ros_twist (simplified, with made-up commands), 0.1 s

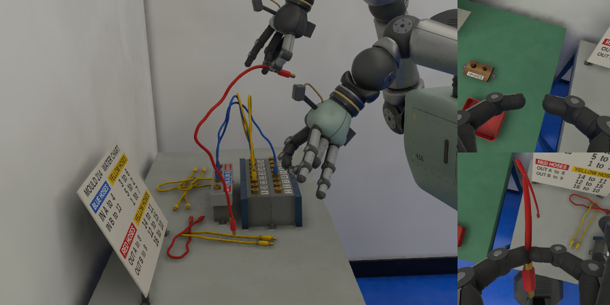R 562 9 535, 47 1 -88, 5 -100 1, 0, tips 0 -14 130, 23 78 145, 0 3 131, -23 77 145. L 624 301 401, 70 0 -71, 0 -100 0, 17, tips 0 18 129, 23 -102 129, 0 -16 130, -23 -103 129. Base. Camera 919 1177 726, -20 -93 -30, -97 23 -5

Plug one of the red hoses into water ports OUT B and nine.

right_twist: {linear: {x: -0.114, y: 0.070, z: -0.062}, angular: {x: 0.00, y: 0.00, z: 0.00}}
right_gripper: {position: 0.001}
right_thumb: {thumb_x: 0.000, thumb_y: 0.000, thumb_z: 0.000}
right_index: {index_x: 0.000, index_y: 0.000, index_z: 0.000}
right_middle: {middle_x: 0.000, middle_y: 0.000, middle_z: 0.000}
right_ring: {ring_x: 0.000, ring_y: 0.000, ring_z: 0.000}
left_twist: {linear: {x: -0.066, y: 0.026, z: -0.106}, angular: {x: 0.06, y: 0.26, z: 0.00}}
left_gripper: {position: 0.017}
left_thumb: {thumb_x: 0.000, thumb_y: 0.000, thumb_z: 0.000}
left_index: {index_x: 0.000, index_y: 0.000, index_z: 0.000}
left_middle: {middle_x: 0.000, middle_y: 0.000, middle_z: 0.000}
left_ring: {ring_x: 0.000, ring_y: 0.000, ring_z: 0.000}
cmd_vel: {linear: {x: 0.000, y: 0.000}, angular: {z: 0.00}}
